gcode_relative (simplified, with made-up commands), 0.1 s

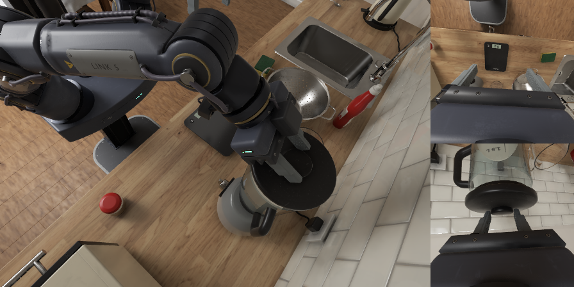R 744 -2 415, 75 21 -63, -28 96 0, 51. L 388 208 400, 0 0 -100, 0 100 0, 110. Camera 702 -204 732, -22 38 -90, 77 63 8

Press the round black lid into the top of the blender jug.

T1 G91 G1 X0.0 Y0.0 Z0.0 A0.0 B0.0 C0.0 S41.0
